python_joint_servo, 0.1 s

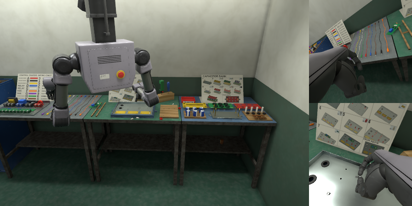R joints 3 16 92 16 -58 41, 519 -356 861, 11 39 -92, 85 -52 -11, 0, tips 15 36 108, 22 54 109, 5 43 68, -12 41 61, -27 39 54. L joints 2 12 125 10 -89 6, 459 309 1007, 0 0 -100, -100 0 0, 6, tips 16 -31 108, 22 -61 109, 5 -43 74, -11 -40 66, -27 -38 60. Torso joints 552. Base. Camera -1110 245 1599, 82 -40 -40, -45 -90 -1
right.servo_j([0.058, 0.286, 1.603, 0.276, -1.015, 0.714])
right.gripper.move(0.000)
right.move_thumb(0.015, 0.036, 0.108)
right.move_index(0.022, 0.054, 0.109)
right.move_middle(0.005, 0.043, 0.068)
right.move_ring(-0.012, 0.041, 0.061)
right.move_little(-0.027, 0.039, 0.054)
left.servo_j([0.040, 0.201, 2.177, 0.167, -1.560, 0.110])
left.gripper.move(0.006)
left.move_thumb(0.016, -0.031, 0.108)
left.move_index(0.022, -0.061, 0.109)
left.move_middle(0.005, -0.043, 0.074)
left.move_ring(-0.011, -0.040, 0.066)
left.move_little(-0.027, -0.038, 0.060)
torso.move(0.552)
base.move(0.000, 0.000, 0.000)

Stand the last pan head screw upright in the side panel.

right.servo_j([0.073, 0.251, 1.592, 0.162, -1.057, 0.687])
right.gripper.move(0.001)
right.move_thumb(0.016, 0.039, 0.107)
right.move_index(0.022, 0.052, 0.108)
right.move_ring(-0.011, 0.041, 0.060)
left.servo_j([0.040, 0.204, 2.177, 0.169, -1.560, 0.111])
left.move_thumb(0.016, -0.032, 0.108)
left.move_little(-0.027, -0.037, 0.059)
